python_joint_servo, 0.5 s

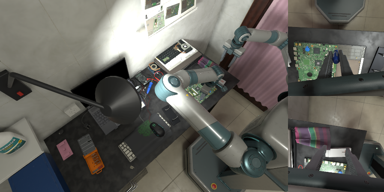R joints 68 61 -58 122 87 -106 -32, 497 -347 148, 0 0 -100, -100 1 0, 60. L joints 106 9 -110 120 97 -68 -63, 429 -31 116, -1 0 -100, -19 98 0, 19. Torso joints 626. Base. Camera 252 577 1131, 39 -27 -88, -65 -76 -5
right.servo_j([1.179, 1.065, -1.012, 2.127, 1.517, -1.848, -0.559])
right.gripper.move(0.060)
left.servo_j([1.859, 0.163, -1.917, 2.091, 1.685, -1.179, -1.097])
left.gripper.move(0.019)
torso.move(0.626)
base.move(0.000, 0.000, 0.000)

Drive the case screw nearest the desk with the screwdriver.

left.servo_j([1.913, 0.143, -1.973, 2.086, 1.719, -1.106, 0.117])
left.gripper.move(0.000)
